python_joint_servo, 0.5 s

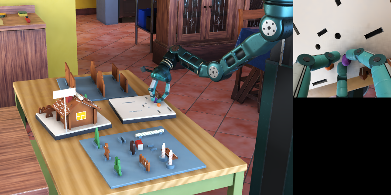R joints 91 41 61 61 -100 96, 212 -506 44, 33 0 -94, -94 -9 -33, 14, tips 0 -13 150, 14 8 152, -15 8 153. Torso joints 602. Base. Camera 1558 826 783, -65 -67 -36, -72 69 2
arm.servo_j([1.595, 0.708, 1.065, 1.059, -1.751, 1.668])
arm.gripper.move(0.014)
arm.move_thumb(0.000, -0.013, 0.150)
arm.move_index(0.014, 0.008, 0.152)
arm.move_middle(-0.015, 0.008, 0.153)
torso.move(0.602)
base.move(0.000, 0.000, 0.000)

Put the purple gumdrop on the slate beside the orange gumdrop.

arm.servo_j([1.551, 0.751, 1.020, 0.958, -1.761, 1.712])
arm.gripper.move(0.000)
arm.move_index(0.007, 0.005, 0.149)
arm.move_middle(-0.007, 0.004, 0.149)
